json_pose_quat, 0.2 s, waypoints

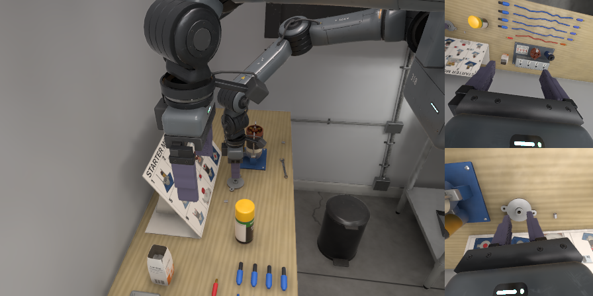R 524 -154 61, -1 0 -100, -13 99 0, 34. L 518 322 479, 0 0 -100, 0 100 0, 94. Base. Camera 407 676 797, 15 -78 -60, -99 -17 -3
{"right": {"position": [0.524, -0.154, 0.061], "rotation": [0.003, 0.067, -0.998, 0.001], "gripper": 0.034}, "left": {"position": [0.518, 0.322, 0.479], "rotation": [0.001, 0.000, 1.000, 0.000], "gripper": 0.094}, "base": [0.000, 0.000, 0.000]}

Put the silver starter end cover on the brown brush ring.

{"right": {"position": [0.525, -0.154, 0.045], "rotation": [0.001, 0.068, -0.998, -0.001]}, "left": {"rotation": [0.002, 0.000, 1.000, 0.000]}}
